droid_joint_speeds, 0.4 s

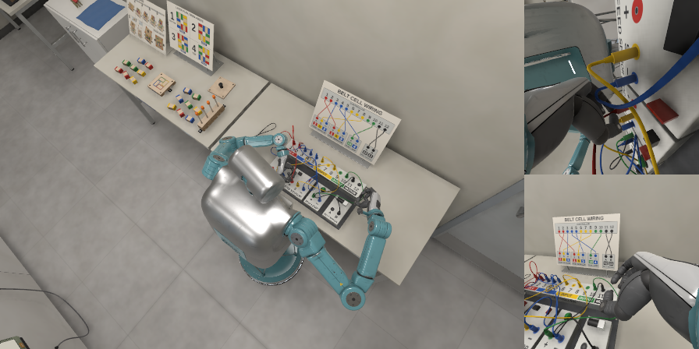R joints -30 61 53 131 98 -60 38, 376 -323 1061, 6 71 -70, 100 -9 0, 9, tips 17 30 106, 18 64 108, 7 44 75. L joints 44 31 -55 104 110 -82 -145, 315 3 902, 0 -85 -53, 100 0 0, 0, tips 17 -36 107, 19 -56 108, 6 -43 74. Torso joints 298. Base. Camera -136 -397 2387, 23 34 -91, 62 -77 -13

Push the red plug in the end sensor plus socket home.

[0.00, 0.00, 0.00, 0.00, 0.00, 0.00, 0.00, 0.91, 0.000, 0.000, 0.000, 0.000, 0.000, 0.000, 0.000, 0.000, 0.000, -0.01, 0.00, 0.00, -0.01, -0.01, 0.00, -0.01, 1.00, 0.004, -0.016, -0.012, 0.005, 0.017, -0.011, 0.000, 0.001, -0.006, 0.000, 0.000, 0.000, 0.000]
